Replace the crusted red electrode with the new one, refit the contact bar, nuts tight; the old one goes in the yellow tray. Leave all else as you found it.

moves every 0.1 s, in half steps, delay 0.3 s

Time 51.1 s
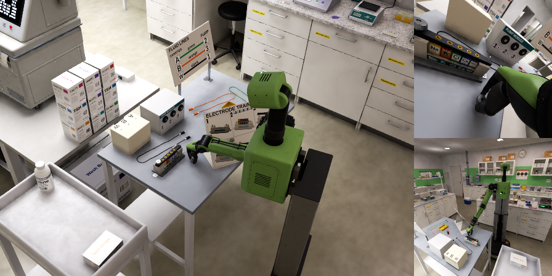C542 R495921664500600500447500585011t516528624i515564626m507545564r490542557e568850606

Rt500502500i500499500
R500498500t500499500i500501500m500500499r500499500
Rt500498500i499502500
R500496500t500497500i500503500
R498478499502500501500t500496500i500504500
R496458498504500502500t500492500i500509500m500500502r500499504
R492436494506498502500t499494500m500500506r500499506
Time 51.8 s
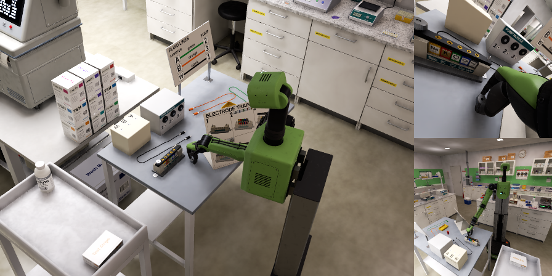C542 R495920664501600500447500585015t516526624i515566626m507544564r490542558e568850606

R484420487507494503500
R463412475510486507500m499500506r500500504
R442414464510480511500m499499505r500500503
R422424453509476510500m500499504
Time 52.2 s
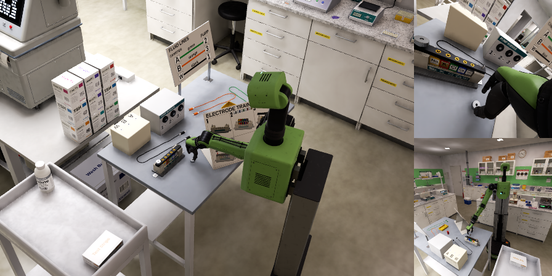C542 R493907663498600504445496584025t515519624i515575626m507544569r490541563e573850606

R407444447503476503500m500500502
R401480446494478493500
R400514448488480486500
R426542464488484486500
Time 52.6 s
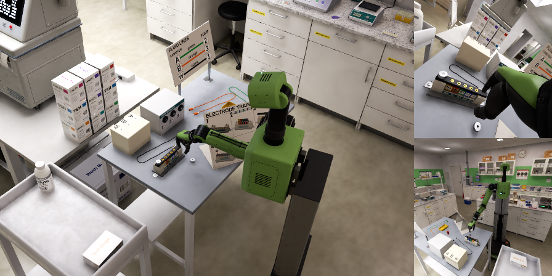C542 R480892655491599509434487574026t515519624i515576626m506543574r490541566e570851604

R459558480493490491500
R485556489495494496500
R497542497
R501522498499500502500
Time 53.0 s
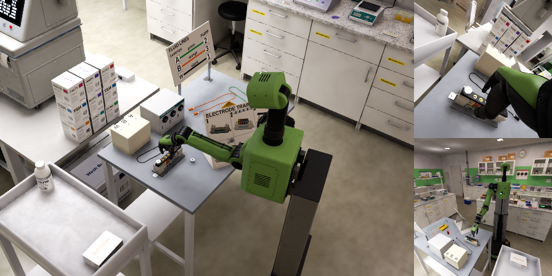C542 R461898645500600501424500565026t515519624i515576626m506544574r490541566e547849598

hold
R500502500
hold
hold
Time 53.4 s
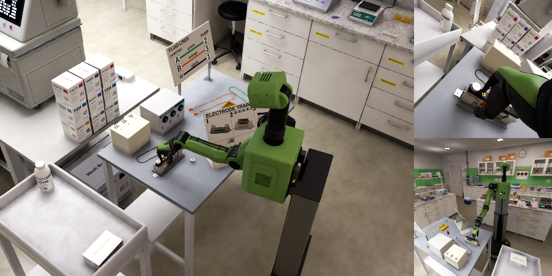C542 R461904644500600500423500564026t515519624i515576626m506544574r490541566e546848598

hold
hold
hold
R493498491500498500500
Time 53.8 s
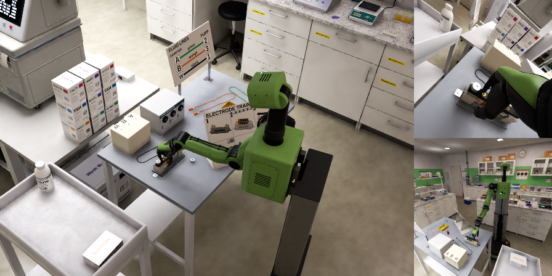C542 R461904645500600500423500564026t515519624i515576626m506544574r490541566e546848598

R486498483500494500500
R476498479500492500500
R475500478500490500500
R477500468500490500500
R488500458500490500500i502495499
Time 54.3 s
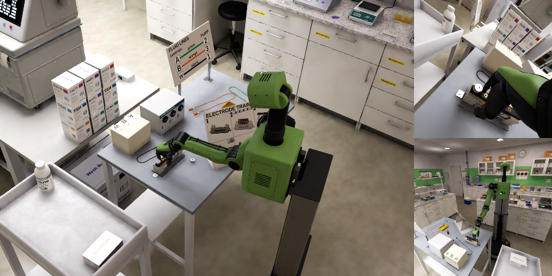C542 R460904643500600500422500562026t515519624i515576626m506544574r490541566e545848597

R509500460i503491499
R526500474i502489499
R537500496500504500500i501490499
R535500515500508500500i500496500
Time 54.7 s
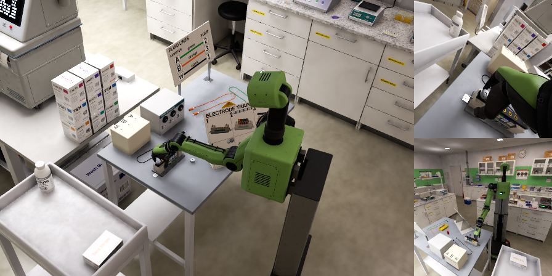C542 R455904638500600500418500557029t515519624i514582626m506544574r490541566e543848594

R520502528500510500500i499502500
R503502534500510500500i499503501
R484500526i499504501
R471498516500500500500i499506501
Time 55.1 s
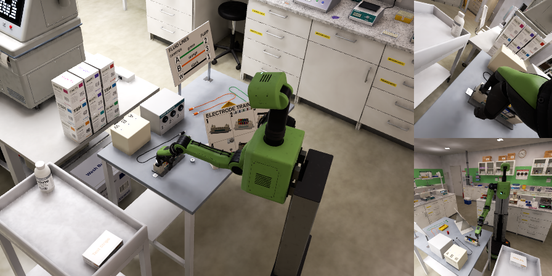C542 R462904636500600500419500559024t515519624i516571625m506544574r490541566e549851593

R464498502500496500500i499508501
R462500486500492500500i500508500
R471500466500488500500i501507500
R487498455500488500500i502500500
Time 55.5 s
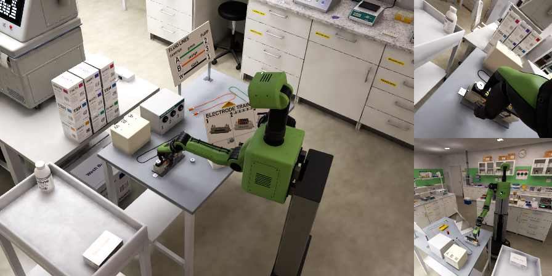C542 R461904642500600500422500562023t515519624i515570625m506544574r490541566e546849596

R510498461i502495500
R527500477i501492500
R535502500500504500500i501493500
R531500518500510500500i500495500
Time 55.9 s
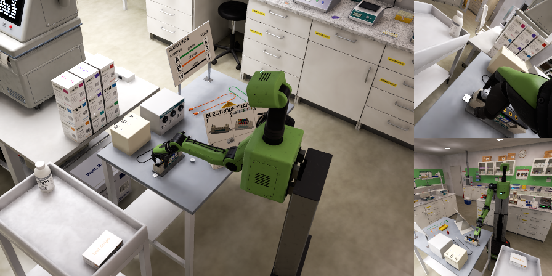C542 R455904638500600500418500557030t515519624i514584625m506544574r490541566e543849594

R519502532500512500500i499497500
R504502537500510500500i498501500
R486502531
R472500520i498506500
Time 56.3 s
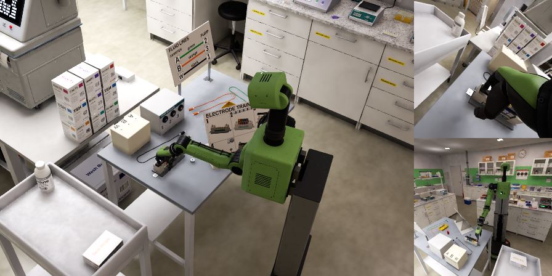C542 R462903636500600500419500559025t515519624i517573625m506544574r490541566e549851593

R464500502500496500500i499508501
R463500484500490500500i499509501
R469498465500488500500i500508501
R483498453500490500500i501501500
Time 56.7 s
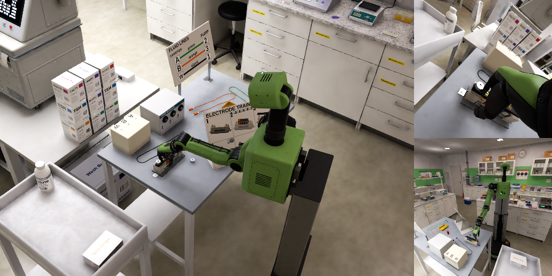C542 R461904642500600500422500562022t515519624i515569625m506544574r490541566e546849596

R507500459500494500500i502495500
R527500477i502492500
R537500501500504500500i501492499
R532500521498510499500i500492499
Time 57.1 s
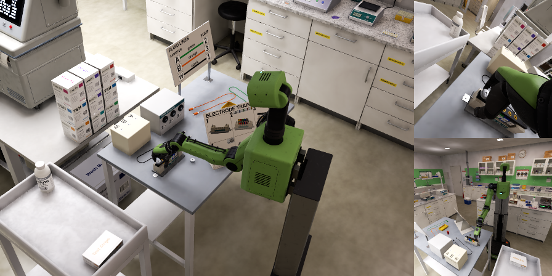C542 R456904636500600500417500556030t515519624i514584626m506544574r490541566e545850593

R520502535498512499500
R503502538500510500500
R483502530
R469498517500500500500i499504501
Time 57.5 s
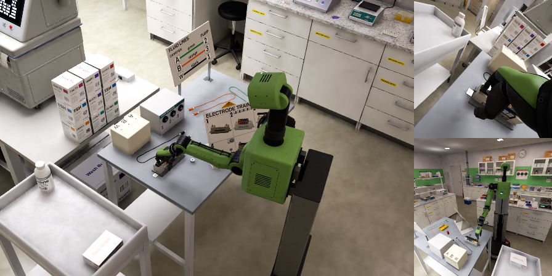C542 R462903636500600500419500559025t515519624i517573625m506544574r490541566e549851593

R464498498500494500500i499507501
R465500480500490500500i499508501
R470500463499490502500i500508501
R482498451499490502500
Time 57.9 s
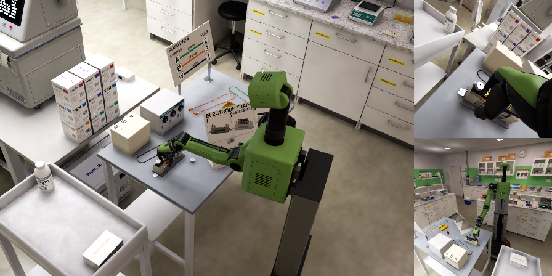C542 R460903642500600500421500562023t515519624i515569625m506544574r490541566e545848597

R508500457i503494500
R527500477i502491500
R538498503500504500500i501493499
R532500522500510500500
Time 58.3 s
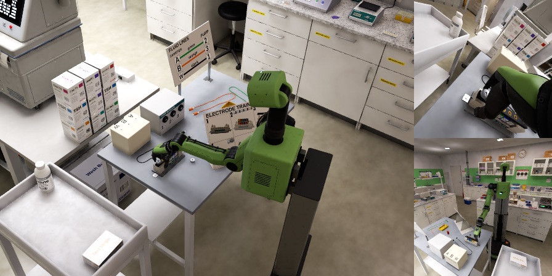C542 R456903638500600500418500557030t515519624i513584626m506544574r490541566e544849594

R514502532498510499500
R499502537498510499500
R491500535500508500500i499503501
R490500533500506500500i499506501
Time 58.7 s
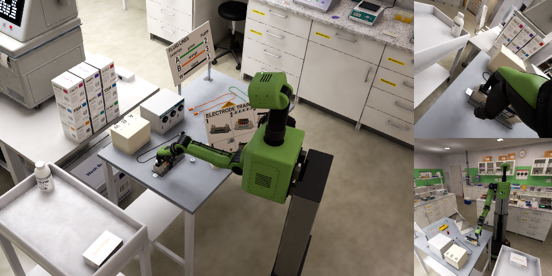C542 R462903636499600500419499559024t515519624i516572625m506544574r490541566e550851593

R495500522500504500500
R499498508i500501500
hold
hold
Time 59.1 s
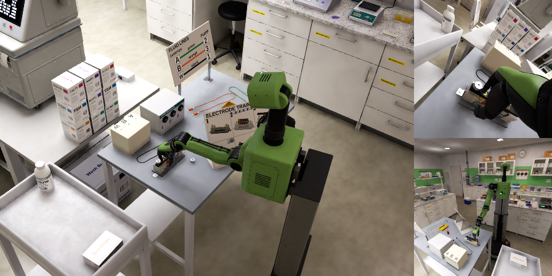C542 R461903644500600500423500564025t515519624i515575625m506544574r490541566e547849598

hold
R491500492500496500500
R484500482500492500500
R475500478500492500500
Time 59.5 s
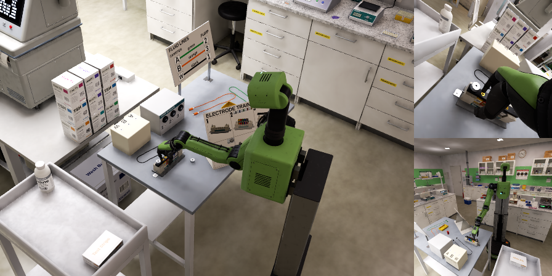C542 R461903645500600500424500565026t515519624i515575625m506544574r490541566e547849598

R473500477500490500500
R478498466500490500500i501497500
R490500458500490500500i502494500
R510500463i502491500
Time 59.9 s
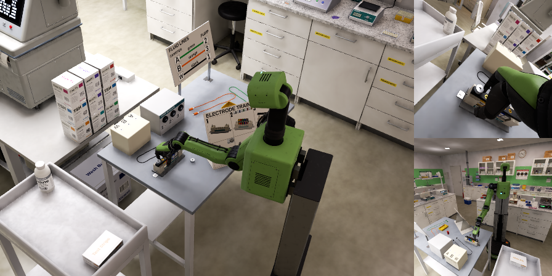C542 R458903642500600500421500561027t515519624i514579625m506544574r490541566e543848596

R528500475i502490499
R538500499500504500500i500491499
R533500519500510500500
R516502529498510499500i499501500
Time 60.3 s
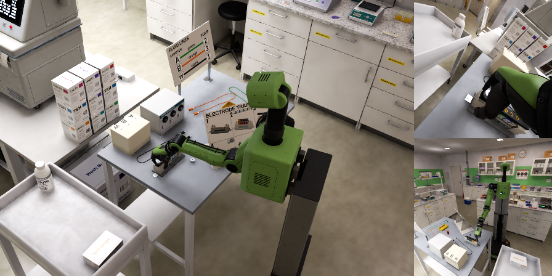C542 R456903636500600500417500556028t515519624i515579626m506544574r490541566e544849593

R499502532498510499500i499504501
R483500525
R472498514500498500500i499506501
R466498498502494501500i500508501
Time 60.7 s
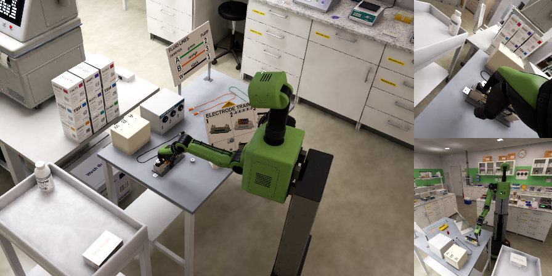C542 R463903638500600500420500560023t515519624i516570625m506544574r490541566e550851594

R464498482500490500500i501508500
R470498463500488500500
R488500453500490500500
R514500462i502494500
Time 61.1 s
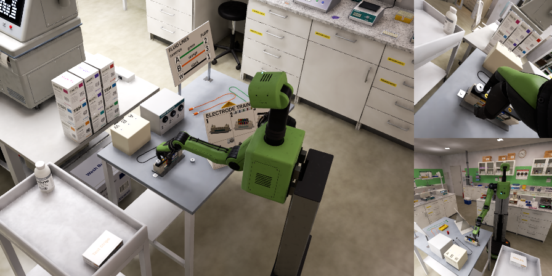C542 R459903642500600500421500561026t515519624i513577626m506544574r490541566e544848596

R532498481500500500500i501494500
R535500504500506500500i500495500
R527502523500508500500i500496500
R515502535500510500500
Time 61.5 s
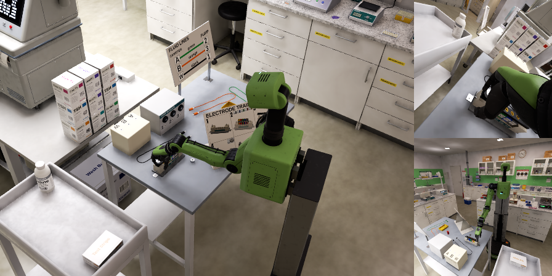C542 R457903635500600500417500556028t515519624i516580625m506544574r490541566e545850593

R499502537500510500500i498502500
R481502529
R469502515500498500500i498507501
R462500497500494500500i498509501
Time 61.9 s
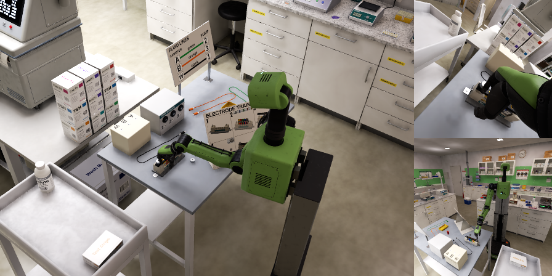C542 R463903638500600500420500560023t515519624i517570625m506544574r490541566e550851594

R464500478500490500500i499510501
R474500460500490500500i500507500
R490500452500490500500
R502500455500492500500i502493500
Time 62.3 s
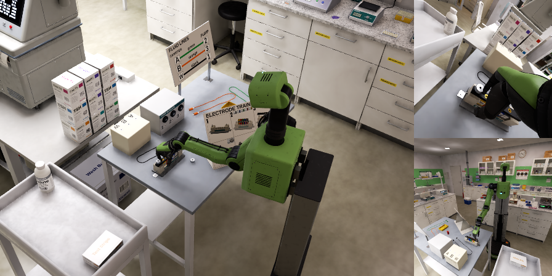C542 R459903642500600500421500561024t515519624i514572625m506544574r490541566e545848596

R505498469500494500500i502491500
R488500503
R471502531500502500500
R476500546500508500500
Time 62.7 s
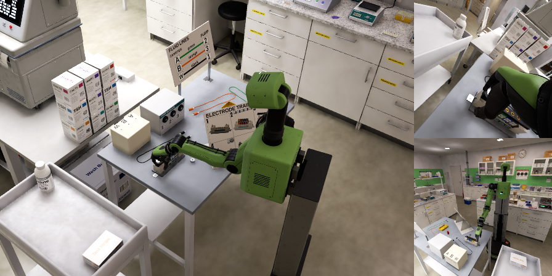C542 R456903634500600500417500555028t515519624i514580625m506544574r490541566e544850592

R495500548500512500500
R504498530500508500500
hold
hold
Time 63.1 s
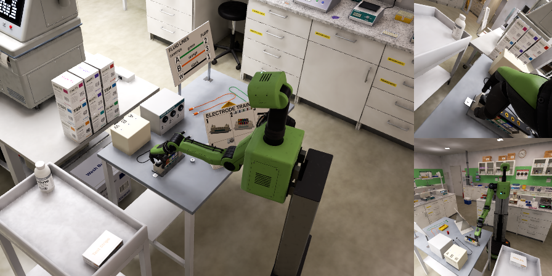C542 R452903639500600500418500557026t515519624i515576625m506544574r490541566e540847595

hold
hold
hold
Rt500501500i500499500
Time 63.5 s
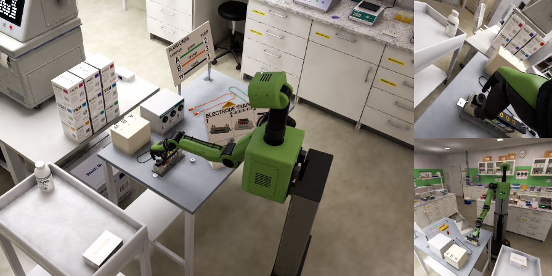C542 R453903643500600500420500560026t515519624i515576625m506544574r490541566e539845597

R499498502t500505499i500494499m500500499r500500499
Rt500504500i500495500m500500501r500499500
Rt500504500m500500501
Rt500503501i500497501m500500501r500500501
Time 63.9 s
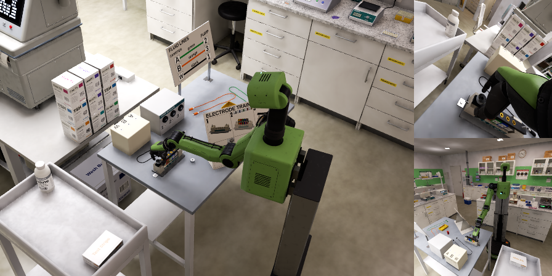C542 R453903643500600500420500560026t515519624i515575625m506544574r490541566e539845597

Rt500503500i500496500
Rt500504500i500495500
Rt500505500i500494500
Ri500495500
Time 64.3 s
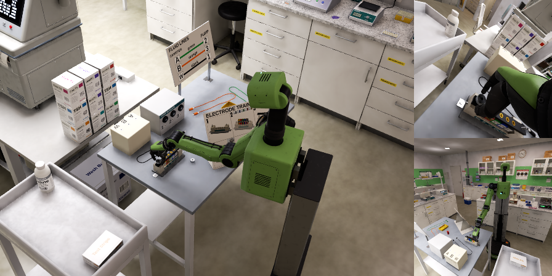C542 R453903643500600500420500560019t515524624i515571626m506544574r490540566e539845598

Rt500504500i500499500
Rt500501499i500496499
Rt500506498i500492498m500500499r500500499
Rt500510497i501488496m500500497r500500497
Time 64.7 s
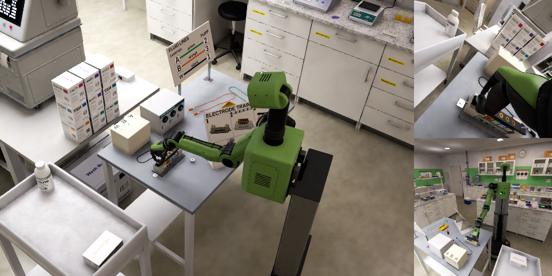C542 R453903643500600500420500560012t515528625i515566626m506544574r490540566e539845598

Rt501511497i502487496
Rm500500497r500500497
Rm500500497r500500497
Rm500500497
Rm500500497r500500497
R501498498
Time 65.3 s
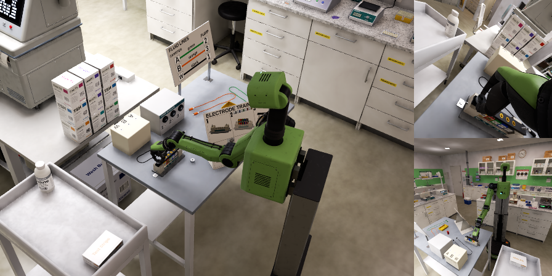C542 R453903643500600500420500560010t515529624i515564625m506544572r490540563e539845598

R501484498m500500497r500501497
R501470498
R500472500m500500497r500501498
R503488499i501493498m500500497r500501498
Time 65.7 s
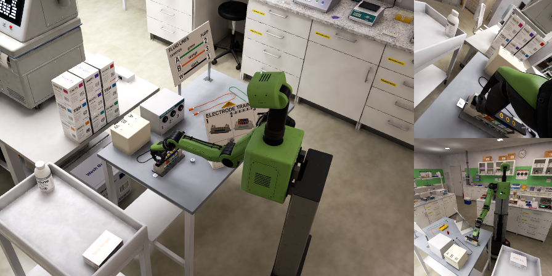C542 R453902643500600500420500560010t515529624i515565625m506544568r490541559e539845597

Ri500498500m500501498
Rt499494503i499507503m500500510r500498509
Rt499496503i499505503
Rt499498502i499503502r500499508
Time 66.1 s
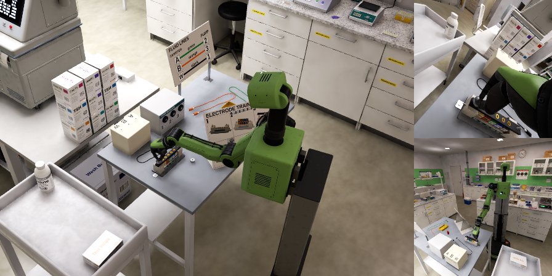C542 R453898643500600501420500560000t516539621i517553622m506544564r490542557e539845598

R501498498500500500500t500503501i500498501
Rt500505500i500496500
Rt500505500i501496500
Rt500505500i501495500
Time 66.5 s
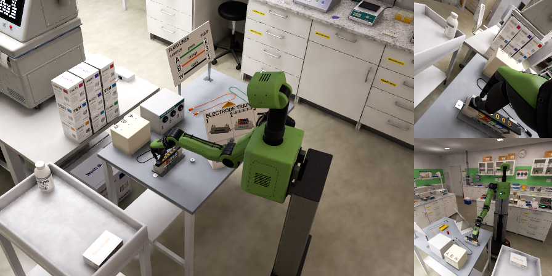C542 R453899643500600501420500560001t515535624i516558625m506544574r490540565e539845598

R506500501500502500500t500492500i499508500
R521498502500504500500t499489500i498510500
R533498505500506500500t500494500i499505500
R537502505500508500500t500491500i499509500
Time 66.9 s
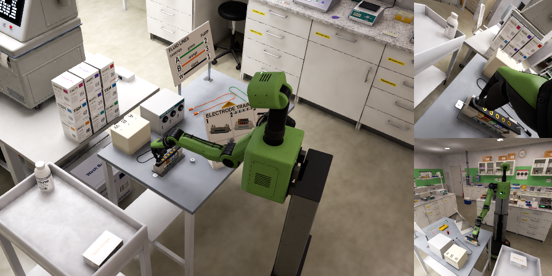C542 R453898643500600501420500560000t515540624i517554626m506544574r490540566e539845598

R533510505500506500500t500487500i500513500
R518524503
R506528501
R501518498
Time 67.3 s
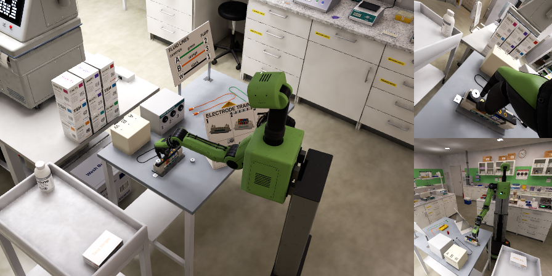C542 R460899644500600501423500564010t515529625i515564626m506544574r490540566e546848598

hold
hold
hold
hold
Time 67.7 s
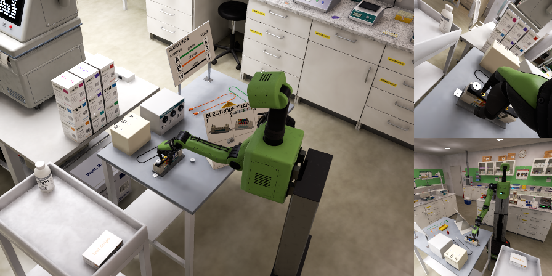C542 R461903644500600500423500564025t515519624i515575626m506544574r490540566e547849597

R500500500
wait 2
R492500492500498500500
R485500485500494500500
R474500480500492500500
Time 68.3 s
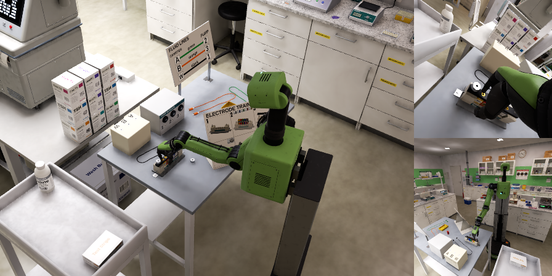C542 R461903644500600500423500564026t515519624i515575626m506544574r490540566e547849598

R471498477500490500500
R478498466500490500500
R494500458500490500500i502494499
R517500466i501492499
